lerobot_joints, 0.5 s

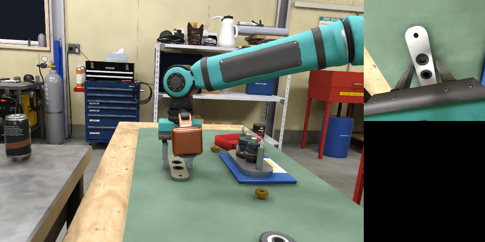R joints 46 24 83 0 73 -117, 629 -593 826, 0 0 -100, -94 33 0, 58. Camera 951 54 1098, -44 -87 -21, -90 44 5
{"j1.pos": 46.2, "j2.pos": 23.5, "j3.pos": 83.1, "j4.pos": 0.1, "j5.pos": 73.0, "j6.pos": -116.8, "grip.pos": 52}

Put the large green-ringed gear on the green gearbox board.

{"j1.pos": 47.0, "j2.pos": 20.6, "j3.pos": 78.8, "j4.pos": 0.1, "j5.pos": 80.2, "j6.pos": -117.5, "grip.pos": 52}
